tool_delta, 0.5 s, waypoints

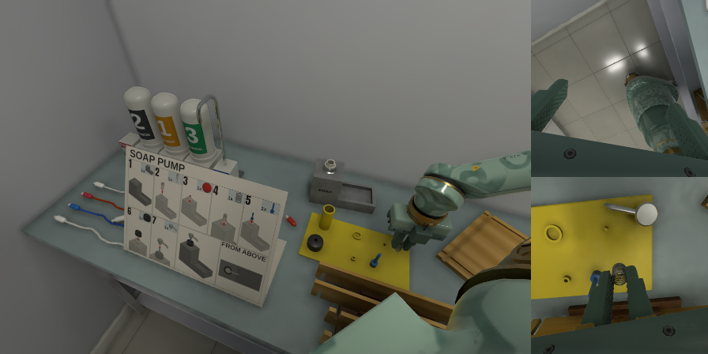R 331 565 322, 0 100 0, 97 0 -24, 16. L -556 294 113, 0 100 0, 87 0 49, 110. Base. Camera 655, 0 72 70, 100 0 0

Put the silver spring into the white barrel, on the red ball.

R639388418499500465495 L500500500 B500500500
